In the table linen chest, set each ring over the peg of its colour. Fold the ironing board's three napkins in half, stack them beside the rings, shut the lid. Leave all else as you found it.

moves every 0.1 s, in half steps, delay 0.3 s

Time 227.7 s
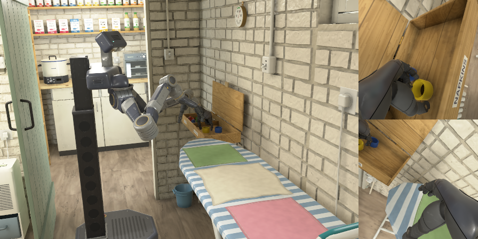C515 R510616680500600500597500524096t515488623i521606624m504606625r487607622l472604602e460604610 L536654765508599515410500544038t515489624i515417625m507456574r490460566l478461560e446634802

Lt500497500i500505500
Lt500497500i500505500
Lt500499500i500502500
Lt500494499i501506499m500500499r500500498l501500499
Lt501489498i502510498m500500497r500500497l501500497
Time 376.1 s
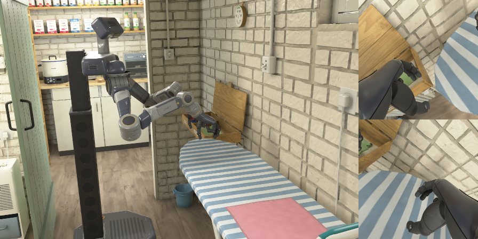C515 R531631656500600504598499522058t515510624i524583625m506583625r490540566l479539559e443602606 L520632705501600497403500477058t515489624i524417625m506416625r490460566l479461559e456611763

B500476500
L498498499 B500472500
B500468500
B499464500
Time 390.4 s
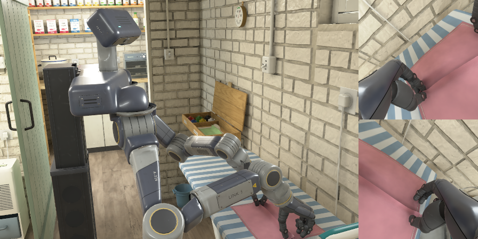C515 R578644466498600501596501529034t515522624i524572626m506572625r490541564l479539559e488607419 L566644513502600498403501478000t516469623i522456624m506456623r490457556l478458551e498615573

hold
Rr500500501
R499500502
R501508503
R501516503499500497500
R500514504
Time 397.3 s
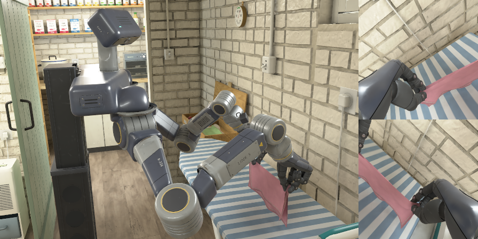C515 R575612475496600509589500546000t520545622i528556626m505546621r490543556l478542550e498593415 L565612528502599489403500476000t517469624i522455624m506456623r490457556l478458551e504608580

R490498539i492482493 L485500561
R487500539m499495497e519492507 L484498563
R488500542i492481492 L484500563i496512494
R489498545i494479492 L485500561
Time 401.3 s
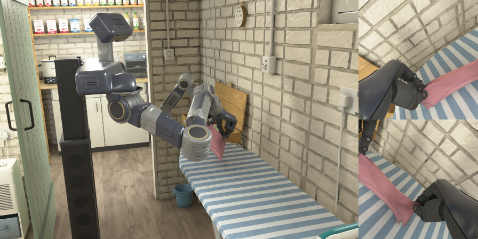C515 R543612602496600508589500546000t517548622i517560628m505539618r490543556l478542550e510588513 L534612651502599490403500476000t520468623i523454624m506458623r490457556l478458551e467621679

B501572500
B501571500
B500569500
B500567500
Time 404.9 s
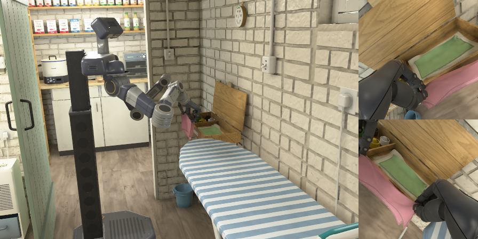C515 R514630721496600508589500546000t517548622i517560628m505539618r490543556l478542550e477598630 L505630770502599490403500477000t520468623i523454624m506458623r490457556l478458551e425631793

R534518510501500494500 L534518510501500494500
R539514510500500496500e510496514 L537514509501500494500
R537508509501500494500e511492512 L537508509501500494500
R535504508501500494500 L534506510501500494500
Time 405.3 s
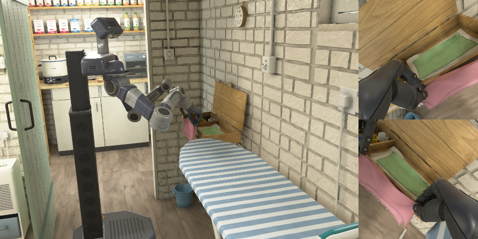C515 R518636722499600509589497546000t517548622i517560628m505539618r490543556l478542550e475601631 L509636771505599491403502476000t520468623i523454624m506458623r490457556l478458551e422633792

R534504510501500494500 L534504510501500494500
R534504510 L535502508501500494500
R535502508500500496500 L537502509500500496500
R537502509501500494500 L536502511500500496500
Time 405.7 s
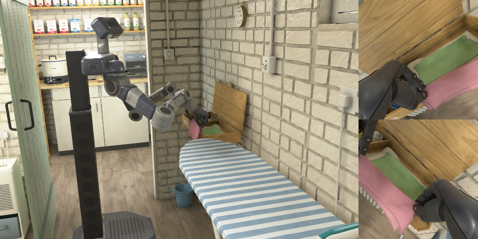C515 R527639724503600509589494546000t517548622i517560628m505539618r490543556l478542550e477600633 L518639773509599492403506476000t520468623i523454624m506458623r490457556l478458551e424632792

R537502509501500494500 L537502509501500494500e519486512
R534500510 L535500508501500494500
R520498505502500497500 L519498507
L503498502
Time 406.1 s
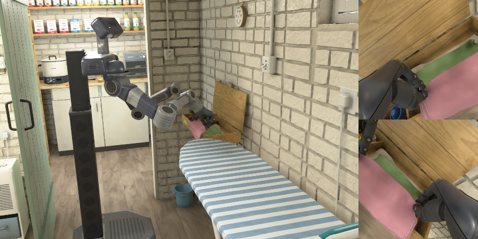C515 R536640726506599510588490546000t517548622i517560628m505539618r490543556l478542550e479600636 L526640776512599492403510476000t520468623i523455624m506458623r490457556l478458551e429629793

hold
R497498501
hold
hold
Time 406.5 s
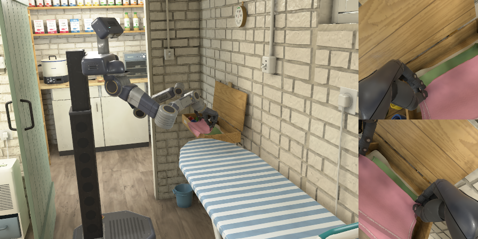C515 R541640728508599511588488546000t517548622i517560628m505539618r490543556l478542550e480600638 L531640777514599493404512476000t520468623i523455624m506458623r490457556l478458551e431628795

L498500499
R498500499 L499500497
hold
hold
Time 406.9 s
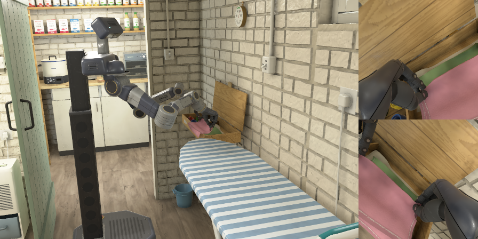C515 R541640728508599511588488546000t517548622i517560628m505539618r490543556l478542550e480600638 L531640777514599493404512476000t520468623i523455624m506458623r490457556l478458551e431628795

hold
R508498503 L507500504
R518498504 L517500506499500497500
R520500505499500497500e511488512 L522500507
R520500505 L520500505
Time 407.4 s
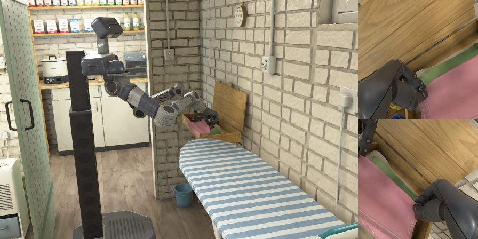C515 R541640728508599511588488546000t517548622i517560628m505539618r490543556l478542550e480600638 L531640776514599493404512476000t520468623i523455624m506458623r490457556l478458551e431628795

R518500504501500498500 L518500504501500498500
R518502504502500497500 L518500504502500497500
R518502504 L518500504
R517502506 L518502504499500497500
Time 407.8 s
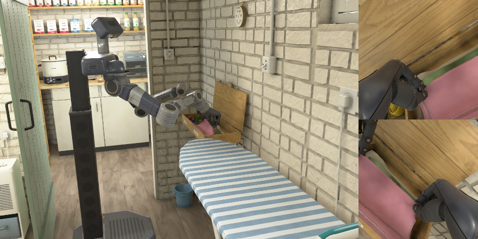C515 R546640729509599510588487546000t517548622i517560628m505539618r490543556l478542550e482598640 L536640778515599493404513476000t520468623i523455624m506458623r490457556l478458551e434626795

R517502506499500497500 L517504503499500497500
R517502503500500496500 L516504505
R517506503 L516506505500500496500
R514510504502500497500 L516508505
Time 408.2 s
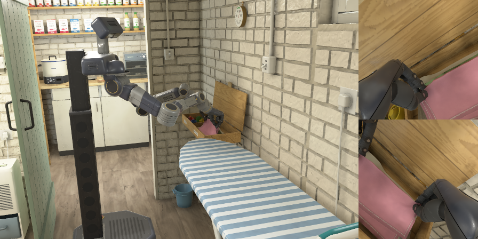C515 R550641730510599511588486546000t517548622i517560628m505539618r490543556l478542550e483598643 L541641779517598493404515476000t520468623i523455624m506458623r490457556l478458551e436624795

R514512504 L514514504502500497500
R515514502500500496500 L514514504502500497500
R512514503 L512516503500500496500
R510516504 L512514503
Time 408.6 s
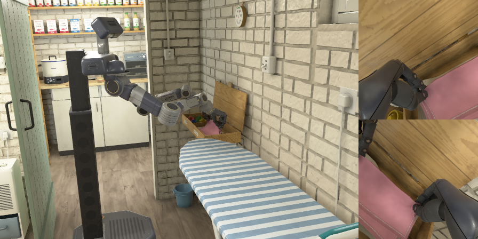C515 R554643731513598512587483546000t517548622i517560628m505539618r490543556l478542550e484598645 L545643780519598494404517477000t520468623i523455624m506458623r490457556l478458551e437623795

R510516504501500498500 L510516504
R508516503 L508516503501500498500
R508518503500500496500e504502509 L506518501
R506518501 L504518500499500497500
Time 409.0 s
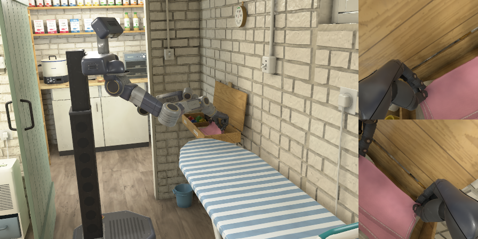C515 R558646732514598512587482546000t517548622i517560628m505539618r490543556l478542550e484600647 L548646781521598494405519477000t520468623i523455624m506458623r490457556l478458551e438623794

R502510501 L502510501
L499502502
hold
hold
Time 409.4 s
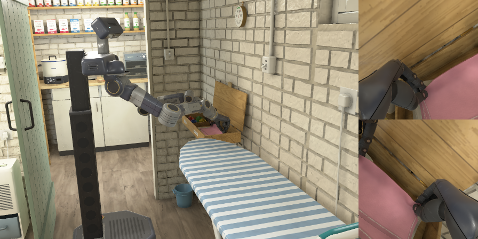C515 R560650732516598512587480546000t517548622i517560628m505539618r490543556l478542550e484601649 L550650781522597495405520477000t520468623i523455624m506458623r490457556l478458551e438623794

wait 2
Rt501516491i503477491m500502501r500500501l500500501 Lt498477492i497509496m499506496r500500501l500500501
Rt499502497i504486495m500511504r500499504 L498498499t496488496i500497500m500494500r500501502
Rt497486502i505501498m501522507r500498508l501498505 Lt495500500i502485501m501481502r500502505l500501504
Rt495480503i502508499m501525507r500499506l501498508 Lt494504501i501481502m500478502r500502508l501502505
Rt494478503i501508498m502524506 Lt496508502i500481501m500481502r500502507
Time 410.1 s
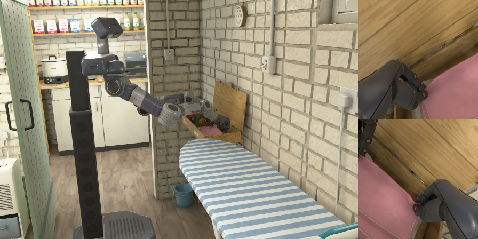C515 R560651732517598513587480545000t518548622i519560628m505539618r490543556l478542551e484601649 L551651781522597494405521477000t520468624i523454624m506458623r490457556l478458551e438623794

Rt498488501m501511501r500500502l500499504 Lt499506501i499490500m500492501
Rt499497500i500501499m500502500r500500502 Lt500502500r500500502l500500502
Rt500501500
Rr500500502 Lr500500501l500500502
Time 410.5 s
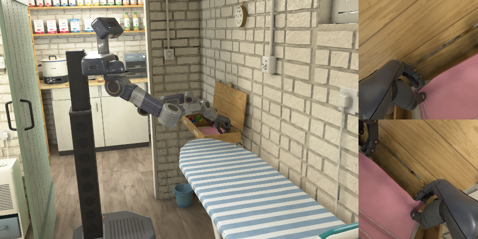C515 R560651732517598513587480546019t515530624i524565626m506564626r490541563l479539558e484601649 L551651781522597494405521477019t515471624i524437626m506436625r490460564l478460556e438623794

Rr500499501
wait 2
R502488501501500498500 L502488501501500498500l501501501
R506476501 L506476501502500497500
R504468500501500498500 L504468500
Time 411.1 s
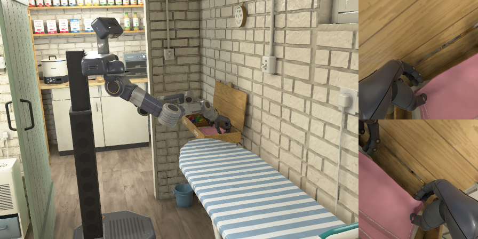C515 R560651732517598513587480546024t515527624i524566625m506566626r490540566l478539559e484601649 L551651781523597494405521477024t515473624i523434626m506434625r490460566l478460559e438623794

R498466499 L498466499
R496470500 L496470500
R493476500498500503500 L493476500498500503500
R487482499497500508500 L487482499497500508500
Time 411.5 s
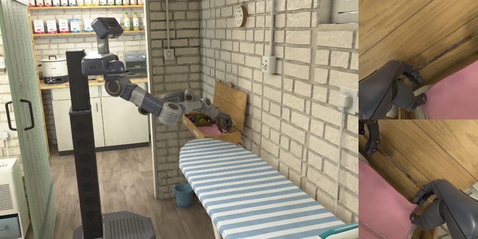C515 R561646733518598513586478545024t515527624i524566625m506566626r490540566l478539559e485599649 L552646782524597495405522477024t515473624i523434626m506434625r490460566l479461560e439622794

R479486496498500511500 L479486496497500512500
R472490492496500514500 L471490494496500514500
R468494492496500514500e503486492 L468492492497500512500
R477496495 L478498493
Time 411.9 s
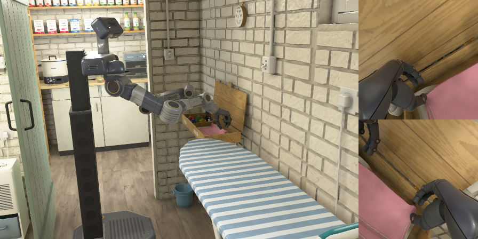C515 R559641732514598512587482546024t515527624i524566625m506566626r490540566l478539559e486597648 L550642781520598494404518477024t515473624i523434626m506434625r490460566l479461560e441621795

L492498497501500503500
hold
hold
R496508500 L490508494
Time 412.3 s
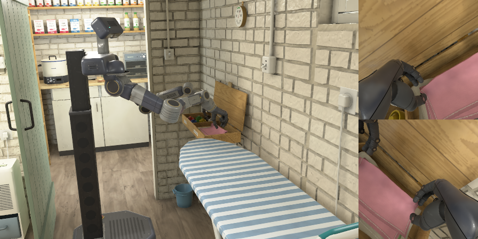C515 R554640731507599510588489546024t515527624i524566625m506566625r490540566l478539559e486595646 L545641780513599492403511476024t515473624i523434626m506434625r490460566l479461560e441621795

R490518496499502502500 L480516487e488510500
R490524494501504503500 L476520485501498503500
R492524495 L481522486
R493524496500502500500 L484522488
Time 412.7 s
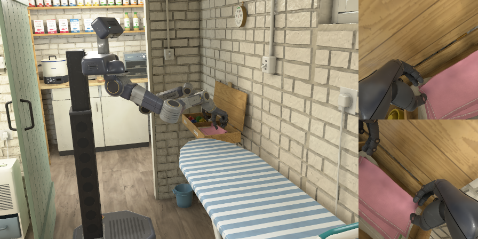C515 R554642731506599510588490546024t515527624i524566625m506566625r490540566l478539559e486595646 L544642779512599493403510476024t515473624i523434626m506434625r490460566l479461560e440621795

R494524499500504500500 L485524490502500501500
R494524499 L488524493
R494524499 L490526494
R496524500 L493528496
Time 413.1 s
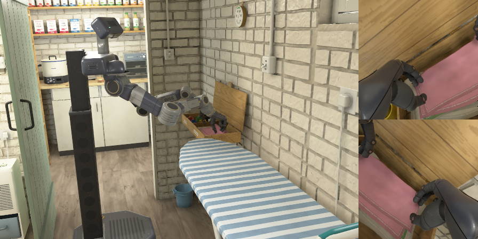C515 R552648730505599510590491543024t515527624i524566625m506566625r490540566l478539559e484598646 L540647776511599493403509476024t515473624i523434626m506434625r490460566l479461560e437624794

R496522500 L495528497
R496512500 L497516498
hold
R497500501
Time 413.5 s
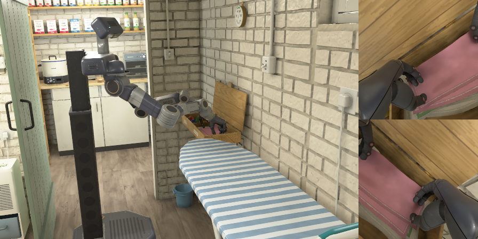C515 R552653730505599510590491543024t515527624i524566625m506566625r490540566l478539559e483602646 L538653775511599494403509476024t515473624i523434626m506434625r490460566l479461560e434626793

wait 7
R498500499
R498502499 L497500501
R497502501 L498502499
R497502501 L498502499
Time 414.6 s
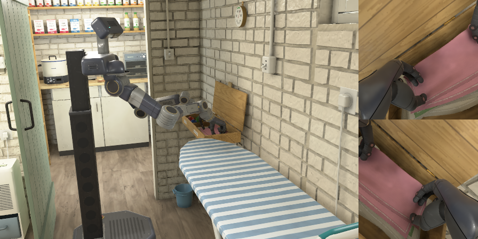C515 R551655729505599510590491543024t515527624i524566625m506566625r490540566l478539559e482603646 L538655775511599494403509476024t515473624i523434626m506434625r490460566l479461560e433627792

R497502501
R497502501 L497502501
R497502501
R499502502
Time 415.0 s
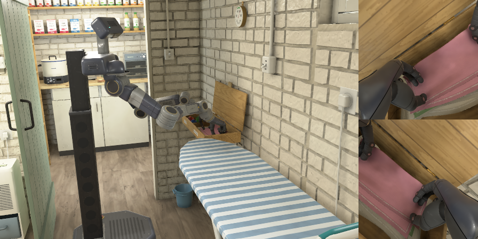C515 R551655729505599510590491543024t515527624i524566625m506566625r490540566l478539559e482603646 L538655775511599494403509476024t515473624i523434626m506434625r490460566l479461560e433627792

Rt501500500
R498502499
hold
hold
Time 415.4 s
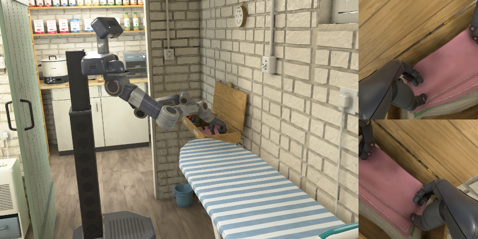C515 R551656730505599510590491543024t514528624i524566625m506566625r490540566l478539559e482603647 L538655775511599494403509476024t515473624i523434626m506434625r490460566l479461560e433627792

hold
R494502501
R492502502 L498498503
R489502503499500502500 L495498504
R489502503 L495500504
R488500504 L497500505
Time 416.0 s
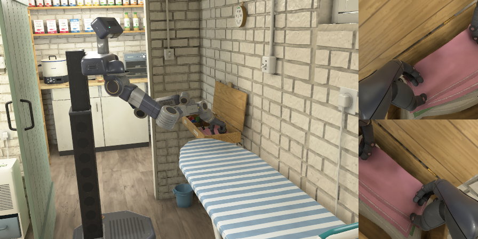C515 R551656730505599510590491543023t515528624i524566625m506566625r490540566l478539559e482603647 L538655775511599494403509476024t515473624i523434626m506434625r490460566l479461560e433627792

R489500503t501498501 L497498505
R489502503 L495498504t499500500
R489502503t501497501
hold
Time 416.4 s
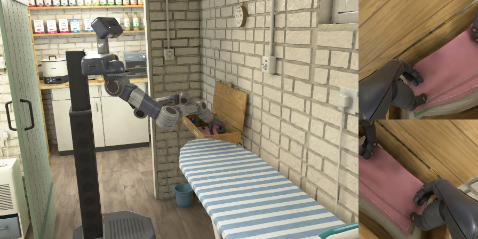C515 R549656730504599510590492543022t515529624i524566625m506566625r490540566l478539559e482604647 L538655776511599494403509476024t515472624i523434626m506434625r490460566l479461560e433627792

L497500501
Rt501496501
Lt500500501
R497500501t501495501 L499496502
R497490501 L499488502
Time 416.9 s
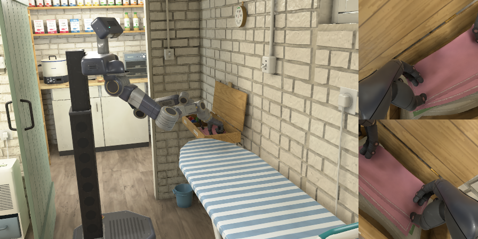C515 R548656731505599510590492543022t515529624i524566625m506566625r490540566l478539559e481604646 L537655776511599494403509476023t515472624i523434626m506434625r490460566l479461560e432628792

R497480501 L498478499
R498472499t500499500 L498472499
R498472499t499502500 L498472499t500500499
R501474503499504497500t499502500 L496472500
R503476507499508497500t499502500 L494474499
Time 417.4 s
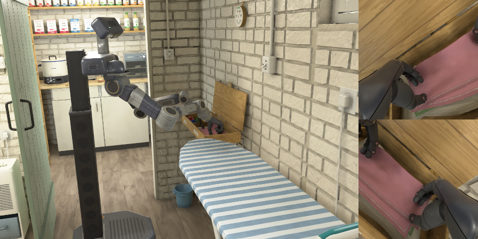C515 R548654731504599510590492543026t516525625i524566625m506566625r490540566l478539559e481603646 L537653776511599494403509476024t515472625i523434626m506434625r490460566l479461560e433627793

R507476511499508497500 L496474500
R508478514499508497500e514484518 L494476499
R505486510 L494484499
R501496503
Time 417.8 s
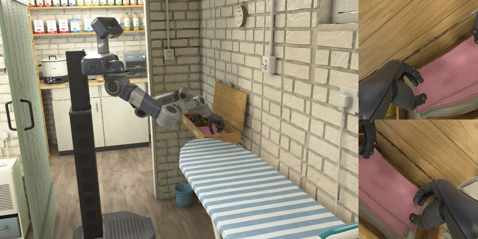C515 R548648731506599509591491540024t515527625i524566625m506566625r490540566l478539559e483602647 L537647776511599494403509476023t515472624i523434626m506434625r490460566l479461560e434626793

hold
hold
hold
hold
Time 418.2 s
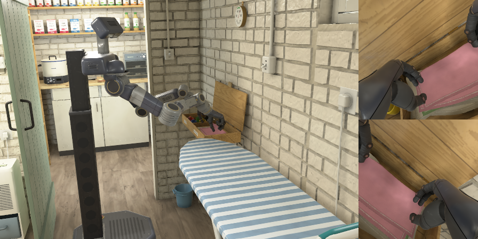C515 R550646733507599509592490537024t515527625i524566625m506566625r490540566l478539559e484600649 L536644776511599494403509476024t515472624i523434626m506434625r490460566l479461560e435625794

hold
R497498498
hold
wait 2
R503502502499502497500t500493500i500508501m500507500 L509500501502500501500t500509500i500492500m500492500
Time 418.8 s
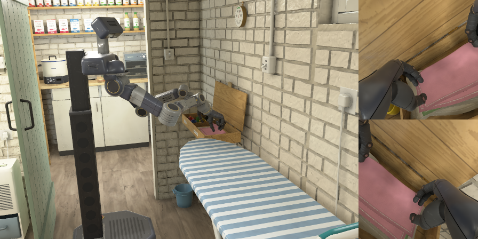C515 R550646733507599509592490537024t515527625i524566625m506566625r490540566l478539559e484600649 L536644776511599494403509476024t515472624i523434626m506434625r490460566l479461560e435625794

R507506504498506496500t500489500i500511501m500511500 L518502502504500500500t500512500i500489500m500489500
R507508504t500490499i500510500 L518504502506500499500t500510500
R503508502498504499500 L513506501506500499500
R499508502 L509506501506500499500
R499510502 L506508501506500499500
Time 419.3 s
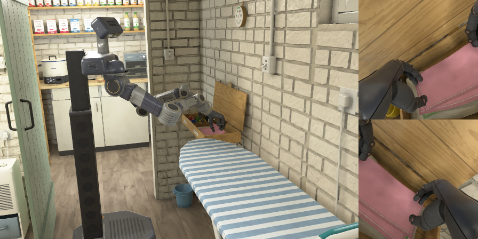C515 R551646733509599508593489535036t515522625i524573626m506572626r490540566l478539559e485600650 L538644776510599495403509476037t515479624i523427626m506427625r490460566l479461560e437624794

R500512500 L504512500
R500512500 L503514499
R498510499 L500516500
R498510499 L499516502
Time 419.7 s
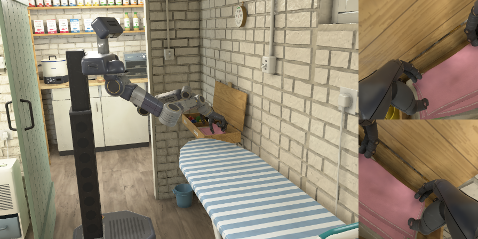C515 R552649734509599507594489533046t515516624i524577625m506577626r490540566l478539559e485601651 L541646777511599499403511476046t515484624i523423626m506423625r490460566l479461560e438623793

R498512499 L499516502
R497512501 L497516501
R497510501 L498518499
R497510501 L498516499
